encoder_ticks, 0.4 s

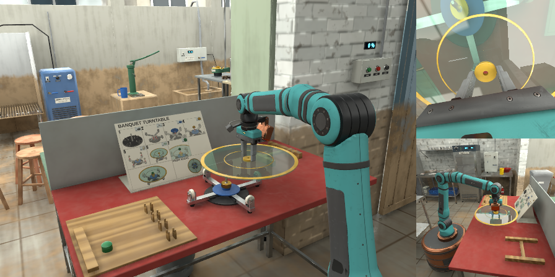R joints 1 8 93 0 78 75, 742 -12 131, 0 0 -100, 97 24 0, 48. Camera -443 540 626, 91 -29 -30, -31 -95 -3
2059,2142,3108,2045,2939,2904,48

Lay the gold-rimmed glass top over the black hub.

1968,2096,3157,2051,2931,2989,31
